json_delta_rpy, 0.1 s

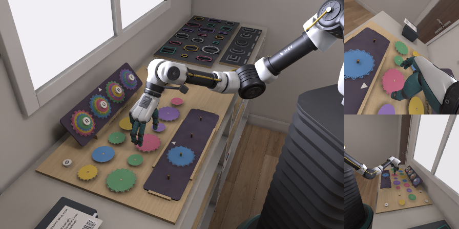R 560 -326 61, 1 1 -100, 81 58 2, 82, tips 15 -1 124, 24 95 126, 6 96 125, -10 40 66, -21 39 60. Base. Camera 793 435 756, -31 -73 -61, -93 38 2

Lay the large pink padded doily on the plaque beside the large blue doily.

{"arm": {"position": {"x": 0.0, "y": 0.1, "z": -6.4}}}
